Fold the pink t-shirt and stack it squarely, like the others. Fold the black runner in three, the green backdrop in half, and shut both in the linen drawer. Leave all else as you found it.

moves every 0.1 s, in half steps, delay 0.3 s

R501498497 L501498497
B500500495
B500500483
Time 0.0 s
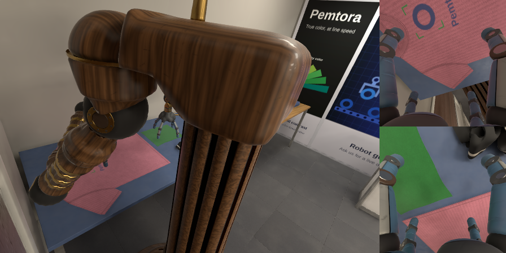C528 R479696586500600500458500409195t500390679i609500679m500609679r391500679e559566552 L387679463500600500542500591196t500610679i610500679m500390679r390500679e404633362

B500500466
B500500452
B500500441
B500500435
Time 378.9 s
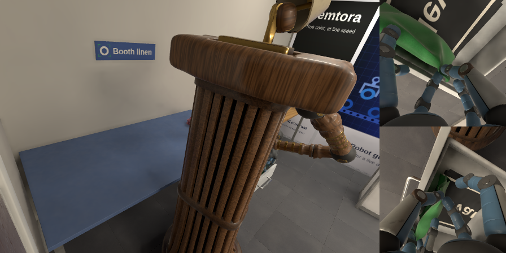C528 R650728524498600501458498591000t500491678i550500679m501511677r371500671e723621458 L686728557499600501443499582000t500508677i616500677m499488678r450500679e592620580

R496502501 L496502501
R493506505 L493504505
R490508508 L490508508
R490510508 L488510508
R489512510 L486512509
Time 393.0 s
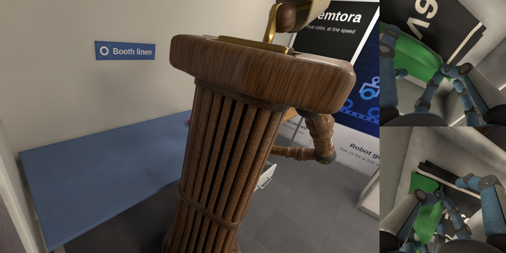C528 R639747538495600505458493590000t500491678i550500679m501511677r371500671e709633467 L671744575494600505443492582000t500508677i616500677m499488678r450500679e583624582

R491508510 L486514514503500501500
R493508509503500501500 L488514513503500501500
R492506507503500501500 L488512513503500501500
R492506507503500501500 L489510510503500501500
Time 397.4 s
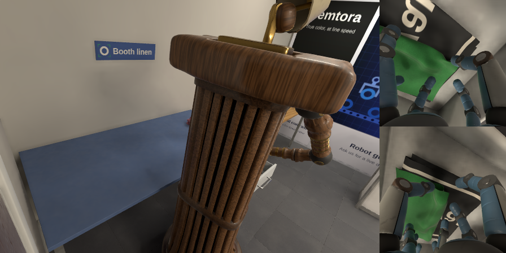C528 R635749543491599509458488590054t500463679i550500679m500536679r371500671e705636468 L665750581492599509443488581055t500537679i616500677m500463679r450500679e581627581

R499438498e520480503 L495436498
R501436497e522478501 L494432502
R503438497e522476501 L494432502
R504442492e522476501 L492434503
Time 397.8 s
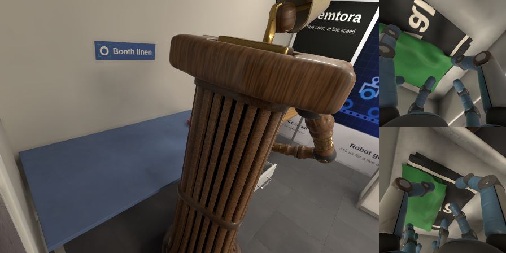C528 R635737543491599509458488590054t500463679i550500679m500537679r371500671e710631468 L665737581493599509443488581055t500537679i616500677m500463679r450500679e577621588

R506446492 L489436506499500503500
R507450489500500500500 L489436506498500501500
R510454488503498501500 L490434508497500499500
R510458486503496503500 L486436509496500499500
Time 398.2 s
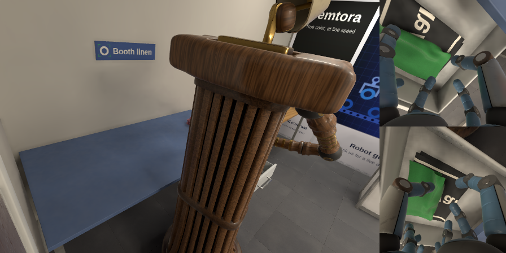C528 R636725542491599509458488590054t500463679i550500679m500537679r371500671e714627468 L663724582493599509443488581055t500537679i616500677m500463679r450500679e574617593

R511460483503496503500 L485436512496500499500
R513462478505496502500 L484436514497500497500e475470526
R517466475506494504500 L482440515497500497500
R517472475 L482446515495500498500
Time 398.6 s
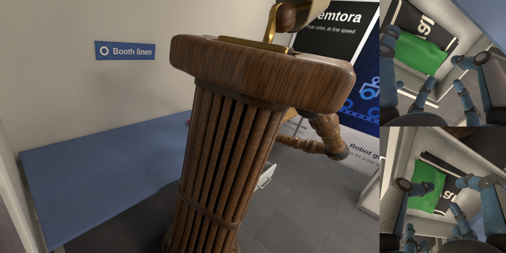C528 R638716540490599511457486589054t500463679i550500679m500537679r371500671e719622464 L661710584493600507443490582055t500537679i616500677m500463679r450500679e568612598

R513478478503496503500 L483452512
R511484483 L487462511497500499500
R508490487501498502500 L490476508
R504496492 L495488504
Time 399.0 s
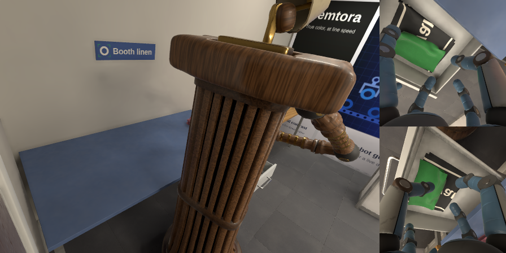C528 R642709535487598514454481587054t500463679i550500679m500537679r371500671e725618457 L658698587496600505443494582055t500537679i616500677m500463679r450500679e561606604

L498496501
hold
hold
hold
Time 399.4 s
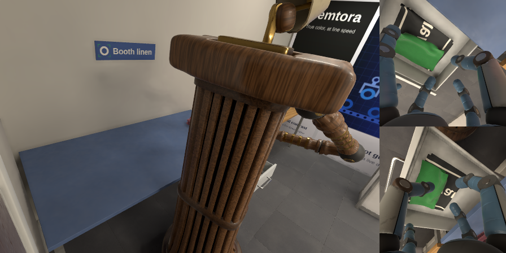C528 R644707533485598515453480586054t500463679i550500679m500537679r371500671e728615453 L656693589497600504443495582055t500537679i616500677m500463679r450500679e558604606

hold
L499498498
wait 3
R507498491503498501500 L496494499
R519498482505498502500 L492490501
R533500473508496504500e523474451 L489486504500498500500
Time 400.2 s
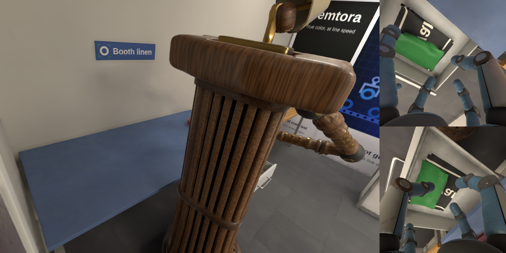C528 R644707533486598515453480586054t500463679i550500679m500537679r371500671e728615453 L656693589496600504443495582055t500537679i616500677m500463679r450500679e558604606

R542502464508496506500e526466437 L485482505
R553502458509494507500 L479478507499498498500
R556504454512494509500 L476476509499498498500
R558506456512494509500 L471476508497498499500
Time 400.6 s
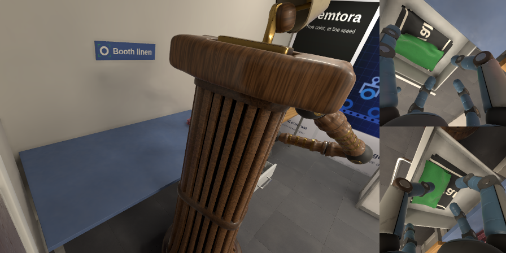C528 R651707528483597519452475584054t500463679i550500679m500537679r371500671e732610442 L654691590496600504442495581055t500537679i616500677m500463679r450500679e556602607

R557508458512494509500 L471476508498498501500
R557508463512494509500 L469476509500496500500e476486509
R557512465512494509500 L469476507e472484510
R557520465512492509500 L464474507497496499500
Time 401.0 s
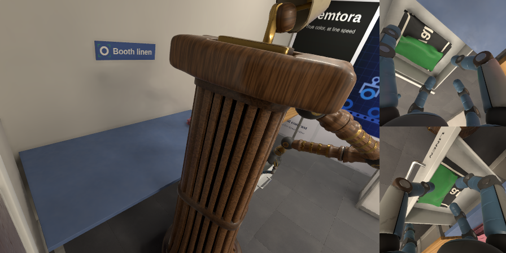C528 R662708520477594526450465579054t500463679i550500679m500537679r371500671e736603427 L650686591498600503441496580055t500537679i616500677m500463679r450500679e550601608

R557528465512494509500 L462472507497496499500
R556538467513494508500 L458474509497496499500
R555546470513494508500e510472503 L458476507497494499500
R545542477511496507500e507486513 L463478505
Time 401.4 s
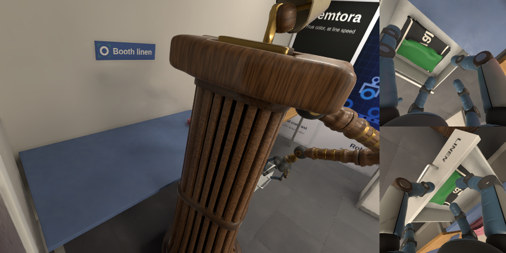C528 R674712512469589533448455573054t500463679i550500679m500537679r371500671e739592415 L643681593499600502438497579055t500537679i616500677m500463679r450500679e543599610

R535538485508498504500e499504504 L469482503498498501500
R528536490508496504500e489526487 L473484501497496499500
R523542492508496504500e471558460 L468484501
R520548497510496503500e447592434 L464482500500496500500
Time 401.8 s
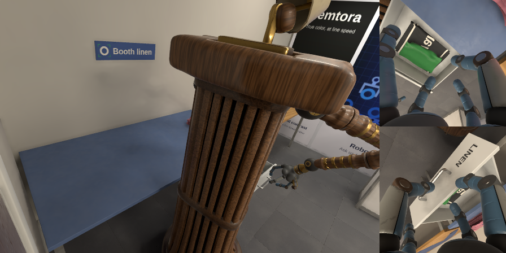C528 R685721507463584540449446567054t500463679i550500679m500537679r371500671e741586414 L635676594500600501436499577055t500537679i616500677m500463679r450500679e533597610

R515556501510496503500e428612430 L461482497500494500500
R514564503508496504500e427610456 L458482496498494501500
R514572503508496504500e437594484 L456484497498494501500
R512574504507498502500 L459486498500494500500
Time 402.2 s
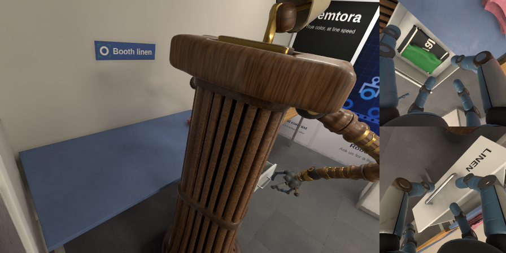C528 R691733506459580544449439561054t500463679i550500679m500537679r371500671e730604400 L627672595501600501433500574055t500537679i616500677m500463679r450500679e524596610

R506568506507498502500 L464488494500494500500
R499558504 L468486493498492501500
R493546505504500499500 L476488494499494503500
R493532505502500499500 L483492495501496502500
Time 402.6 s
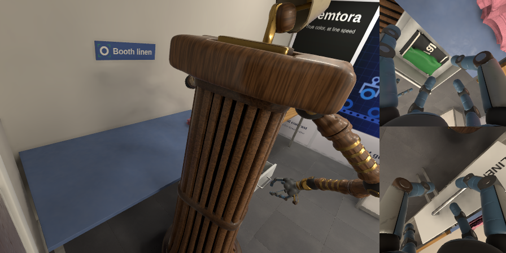C528 R694747507455576547449435556054t500463679i550500679m500537679r371500671e719620398 L620669594501600500430500571055t500537679i616500677m500463679r450500679e517595609

R495518504 L490496495500496500500
R496506501
hold
hold
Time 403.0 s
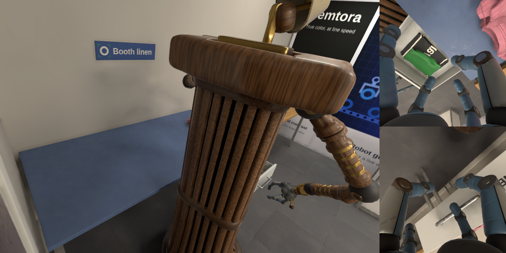C528 R693756508454574549449433554054t500463679i550500679m500537679r371500671e710631401 L615667593500600500427500568055t500537679i616500677m500463679r450500679e512595608

hold
hold
hold
R502498499
hold
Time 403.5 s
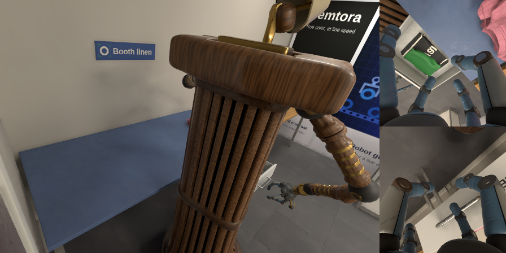C528 R692757509454575548449433555054t500463679i550500679m500537679r371500671e710631401 L615667593500600500427500568055t500537679i616500677m500463679r450500679e512595608

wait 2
R495498504e503500508
R490498508e503500509
R487498511e502502512
R485500512e502502512
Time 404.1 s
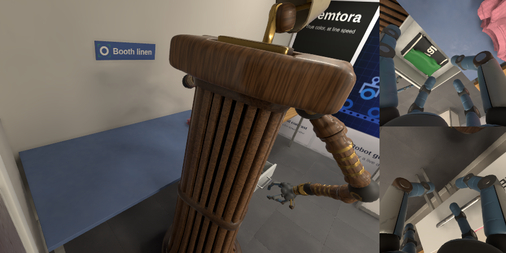C528 R693756509454575548449433555054t500463679i550500679m500537679r371500671e710631402 L615667593500600500427500568055t500537679i616500677m500463679r450500679e512595608

R484500514e503504514
R484498514e503504514
R483498517e501502515
R478498521m499506502e503504520
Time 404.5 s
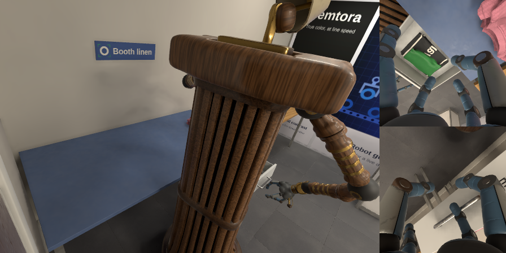C528 R690757511454575548449433555054t500463679i550500679m500537679r371500671e711631403 L615667593500600500427500568055t500537679i616500677m500463679r450500679e512595608

R475500524m498511503e504504524
R472500527m497515504e505504526
R468498530m497517504e506504530
R467498533m497517504e507502531
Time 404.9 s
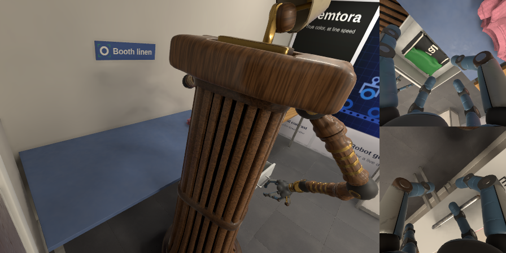C528 R687756515454574549449433554051t500463679i550500679m501533678r371500671e711632405 L615667593500600500427500568055t500537679i616500677m500463679r450500679e512595608

R465498534m498515503e508502533
R467498533m499510503e506504534
R467496533m501504502e505504532
R467496533m503497500e506502534
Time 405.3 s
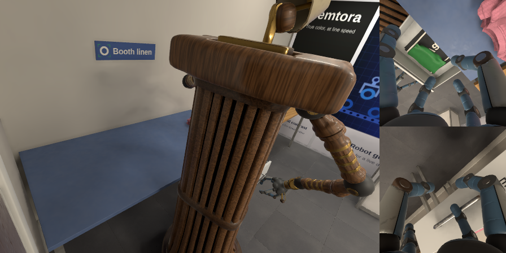C528 R681757521454574548449433554059t500463679i550500679m499542680r371500671e712632410 L615667593500600500427500568055t500537679i616500677m500463679r450500679e512595608

R467498531m504492499e504502535
R468498530m505489497e505502537
R468498530m504491497e503504537
R467500531m502498498e503504539
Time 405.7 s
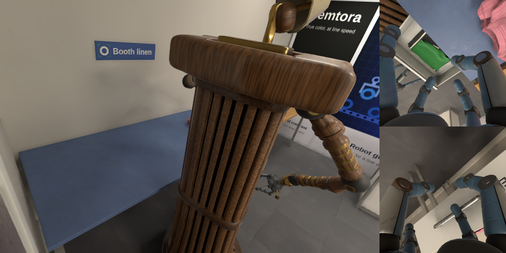C528 R675756528454574548449433554058t500463679i550500679m499540680r371500671e713633416 L615667593500600500427500568055t500537679i616500677m500463679r450500679e512595608

R467500531m499508501e502502542
R467500531m496514504e503502544
R467500533m493518506e503502544
R467498533m492518506e501502544
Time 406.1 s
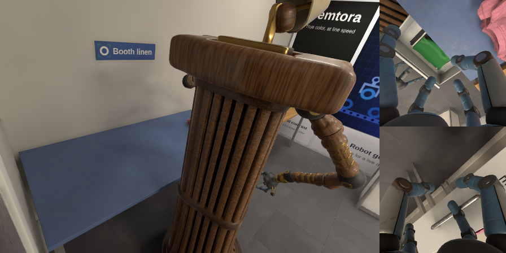C528 R668756535454574549449433554044t500463679i550500679m503527675r371500671e714634425 L615667593500600500427500568055t500537679i616500677m500463679r450500679e512595608

R467498533m492518505e500500542
R469498532m496518504e498502543
R469498532m500516504e498502543
R469498532m506511503e497500544
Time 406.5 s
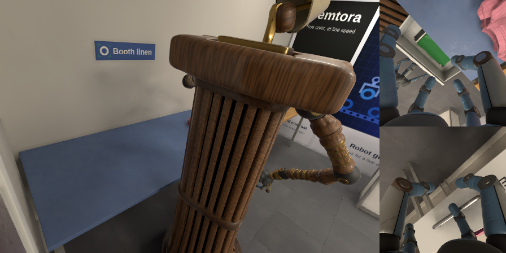C528 R663756541454574548449433554055t500463679i550500679m497537679r371500671e714634431 L615667593500600500427500568055t500537679i616500677m500463679r450500679e512595608

R467498531m511503501e495502544
R467498531m513496499e494502543
R467498531m513489497e491506539
R467498531502500499500m508487496e481516524
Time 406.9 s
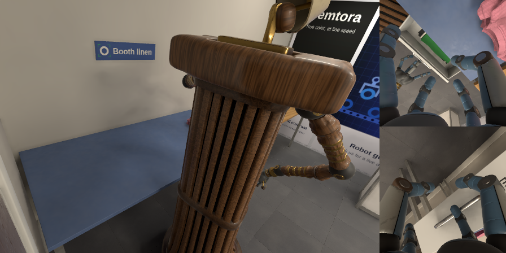C528 R657757547454575548449433555062t500463679i550500679m497545681r371500671e714634439 L615667593500600500427500568055t500537679i616500677m500463679r450500679e512595608

R466498529m499489496e471526513
R468498530m489498499e473522518
R468500530m487510503
R469502532m487518506
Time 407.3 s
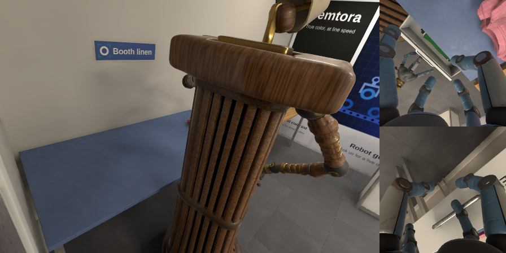C528 R650756554454574549450433554046t500463679i550500679m510529676r371500671e712636445 L615667593500600500427500568055t500537679i616500677m500463679r450500679e512595608

R471500532m487518506
R472498529m489518505
R475498526m496519505
R476498523m506518505
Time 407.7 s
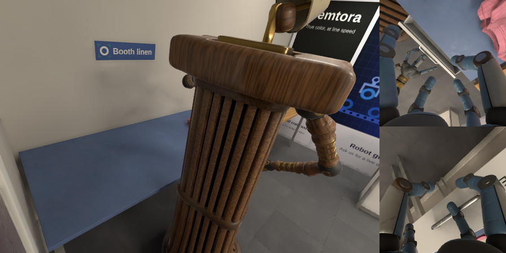C528 R644757560454574549449433554048t500463679i550500679m497531676r371500671e707639449 L615667593500600500427500568055t500537679i616500677m500463679r450500679e512595608

R478498521m513515504
R481498518m513509502
R484498514m513500499
R485498512m511490496
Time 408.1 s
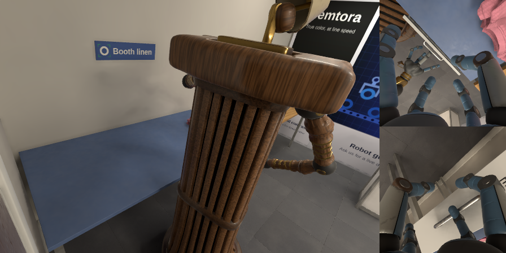C528 R639757566454574549449433554061t500463679i550500679m493544681r371500671e704641454 L615667593500600500427500568055t500537679i616500677m500463679r450500679e512595608

R486498509m508487495
R488498508m505490497
Rm503494498
hold
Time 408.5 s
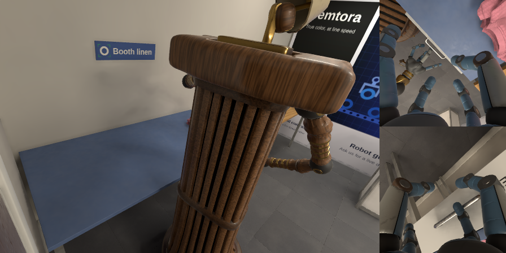C528 R636757569454574549449433554055t500463679i550500679m510537678r371500671e701643457 L615667593500600500427500568055t500537679i616500677m500463679r450500679e512595608

hold
hold
R496498501
R492498507
R488498508m500501500
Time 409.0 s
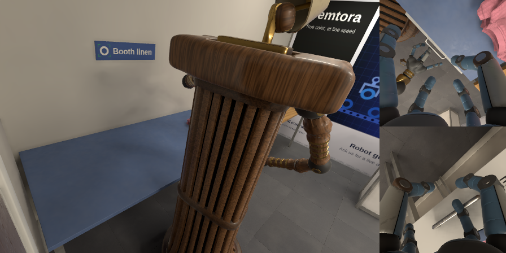C528 R635757570454574549449433554048t500463679i550500679m513531676r371500671e700643457 L615667593500600500427500568055t500537679i616500677m500463679r450500679e512595608

R489500510
R489500510
R488500508
R488500508
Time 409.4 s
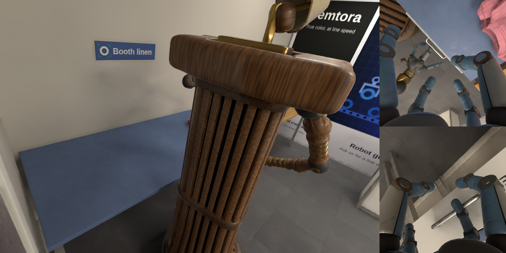C528 R634756571454574549450433554045t500463679i550500679m512528674r371500671e700643458 L615667593500600500427500568055t500537679i616500677m500463679r450500679e512595608

R489500510
R489500510
R488500508
hold
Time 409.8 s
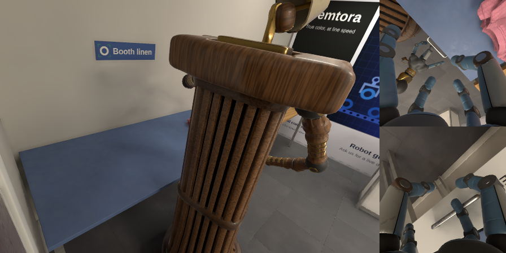C528 R632756574454574549450433554045t500463679i550500679m513527674r371500671e698644460 L615667593500600500427500568055t500537679i616500677m500463679r450500679e512595608

R492502503
hold
hold
R497504499t500498500i539500504m489517508r487500490 Lt500503500i523500486m500497500r461500504
R502504493t500492500i588500485m487526508 L497498497t500508500m500491500r413500485
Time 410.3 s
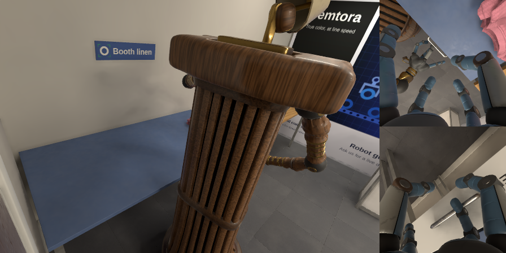C528 R631756575454574549450432554041t500463679i550500679m513524672r371500671e697644461 L615667593500600500427500568055t500537679i616500677m500463679r450500679e512595608

R507502489t500487500i582500482m486536508 L496498495t500514500m500486500r418500482
R512498487t500484500m489543504r494500495 L495496493t500517500i513500490m500483500
R515498484t500483500i519500488m489548501r495500496e513492495 L495496491t500517500i509500493m500482500r481500488
R517498481t500482500i510500493m492550497r495500496 L495496491t500517500i507500494m500481500r490500492
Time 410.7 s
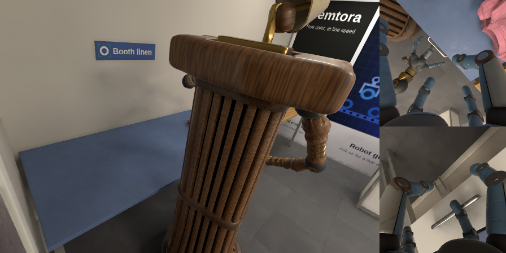C528 R632756573454574549449432554054t500458679i607500680m506532675r362500665e697644461 L615667593500600500427500568065t500542679i635500666m500458679r393500679e511595608

R519496481t500482500i507500494m495551495r495500496 L495496491t500517500m500481500r492500494
R518496479t500482500i505500496m498549492r496500496 L495496491t500518500m500481500
R519496476t500483500i503500497m504515499 L495496491t500518500m500482500r497500498
R522496477t500483500m506495504r498500498 L495496491t500517500m500482500
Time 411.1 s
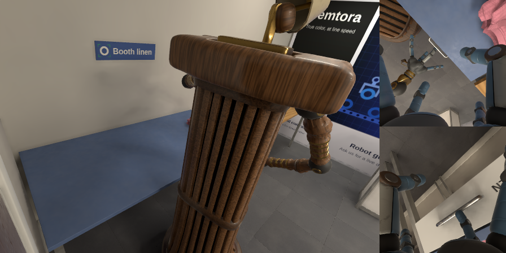C528 R636756569454574550449432554117t500436679i642500661m494573677r357500661e701643457 L614666591500600500427500568108t500564679i645500658m500437679r359500661e511595608

R519496476497500499500m506485507 L497496491
R519492476 L497496491
R519490476497500497500m501493502 L497496491
R520488478497500497500 L495496491
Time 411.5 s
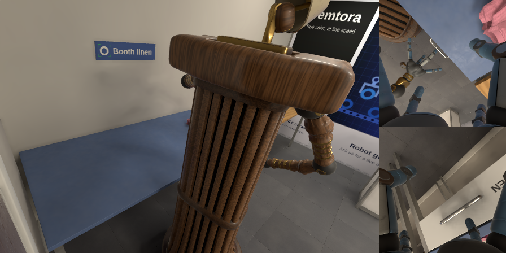C528 R640756565454574549449433554165t500414679i645500658m498599676r354500657e704641453 L612666590500600500427500568153t500587679i646500657m500414679r354500657e510595607

R518486479497500497500 L495496491
R518484479497500497500 L495498491
R518482479497500497500 L495498491
R517480477495500498500 L495496491
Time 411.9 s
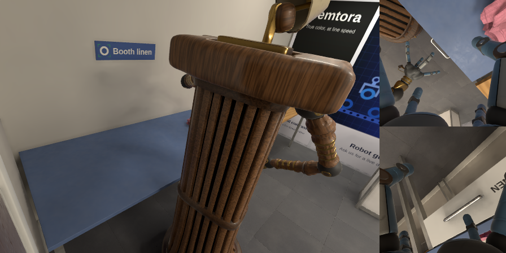C528 R645753560456577547448436556160t500411679i646500657m500590679r354500657e708639448 L612665588500600500427500568160t500590679i646500657m500410679r354500658e509595607

R518480479497500497500 L495496491
R518480479497498497500 L495496493
R516478479497498497500 L495498493
R515476482497500497500 L495498493
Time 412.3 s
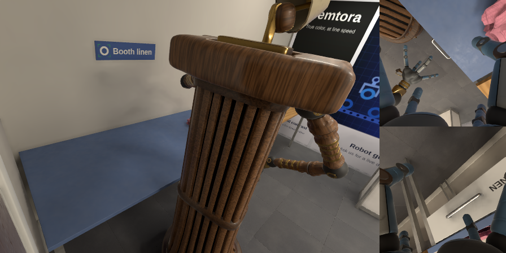C528 R649750556458579545447438558159t500411679i646500657m500590679r354500657e711637444 L611665587500600500427500568160t500590679i646500657m500410679r354500658e508595607

R515476482497500497500 L495496491
R515476482495500498500 L495496491
R513476483 L495496491
R515478482497500497500 L495496491
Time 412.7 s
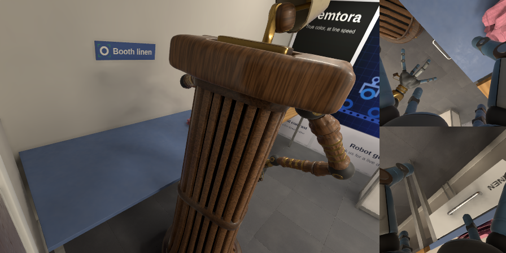C528 R653745551460581543445442559159t500411679i646500657m500590679r354500657e715633438 L610664586500600500427500568160t500590679i646500657m500410679r354500658e508595607

R513478483496498495500 L495496493
R511478483494498496500 L495498493e503492503
R511476483494500496500 L495498493
R511476483496500495500 L495496493
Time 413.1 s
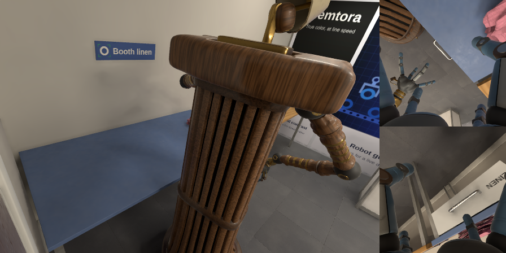C528 R656740547462583541443445561159t500411679i646500657m500590679r354500657e718630435 L609664584500600500427500568160t500590679i646500657m500410679r354500658e507595606

R508476482496500495500 L495496493
R507474483494500496500 L497496491
R508474482494500496500 L497496491
R508474482494500496500 L495496493
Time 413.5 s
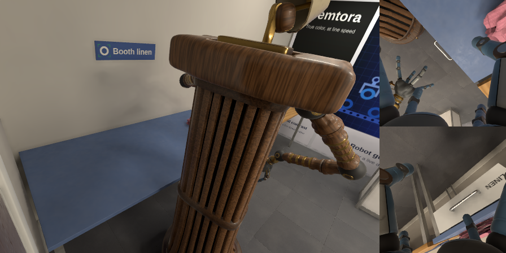C528 R659735544465586538441449563159t500411679i646500657m500590679r354500657e720627432 L608663584500600500427500568160t500590679i646500657m500410679r354500658e506594607

R504474482494500496500 L496496495
R504474482496500495500 L495498493
R504472482496500495500 L495498493
R502472482494500496500 L495496493
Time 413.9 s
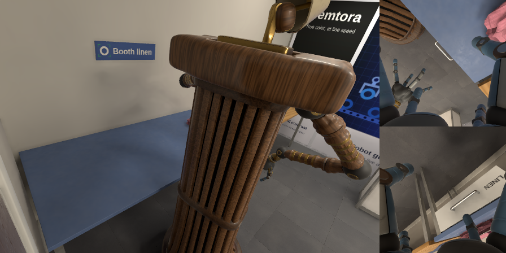C528 R661730540468588534440453565159t500411679i646500657m500590679r354500657e722625430 L607663582500600500427500568160t500590679i646500657m500410679r354500658e506594607

R503472484494498496500 L496496495
R503472484494498496500 L496496495
R501472485495500498500 L496496495
R500476487497500497500 L496496495
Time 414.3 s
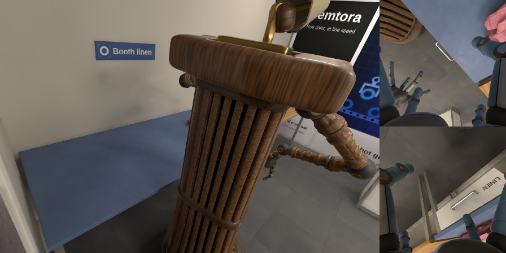C528 R662725537472591531438458566159t500411679i646500657m500590679r354500657e725622428 L607662581500600500427500568160t500590679i646500657m500410679r354500658e505594606

R500482489497500497500 L498498494
R499488492 L498498494
R501494496
hold
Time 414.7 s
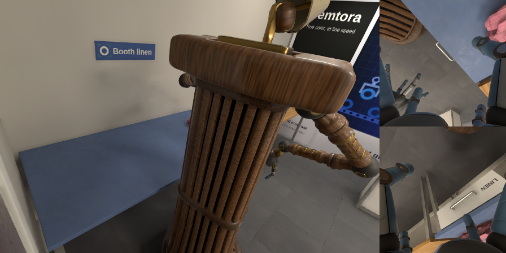C528 R662719533474592528437462568159t500411679i646500657m500590679r354500657e727618428 L606662581500600500427500568160t500590679i646500657m500410679r354500658e505594606

hold
hold
hold
hold
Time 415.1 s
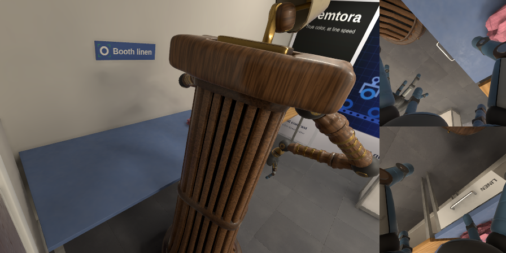C528 R663718533474593528437462568159t500411679i646500657m500590679r354500657e728617427 L606662580500600500427500568160t500590679i646500657m500410679r354500658e505594606

hold
hold
hold
hold
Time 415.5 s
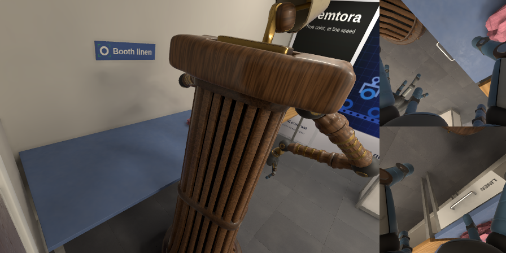C528 R663718533474593528437462568159t500411679i646500657m500590679r354500657e728617428 L606662580500600500427500568160t500590679i646500657m500410679r354500658e505594606

hold
